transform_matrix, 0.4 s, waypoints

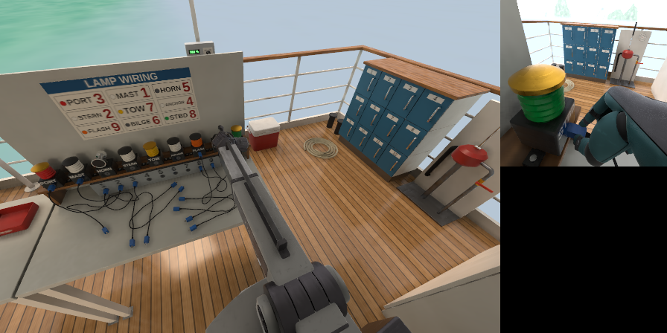R 821 -185 153, 56 -10 -82, -16 -99 1, 0, tips 14 37 121, 16 63 122, 7 32 70, -8 29 64, -17 31 56. Base. Camera 27 135 836, 64 -31 -71, -44 -90 0
matrix: 0.814 -0.158 0.559 0.821 -0.126 -0.987 -0.096 -0.185 0.567 0.008 -0.824 0.153; gripper: 0.000; thumb: 0.014 0.037 0.121; index: 0.016 0.063 0.122; middle: 0.007 0.032 0.070; ring: -0.008 0.029 0.064; little: -0.017 0.031 0.056
base: 0.000 0.000 0.000

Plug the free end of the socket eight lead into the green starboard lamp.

matrix: 0.815 -0.148 0.559 0.798 -0.118 -0.989 -0.090 -0.162 0.567 0.007 -0.824 0.177; thumb: 0.014 0.034 0.121; index: 0.016 0.066 0.123; ring: -0.008 0.029 0.063; little: -0.017 0.031 0.057
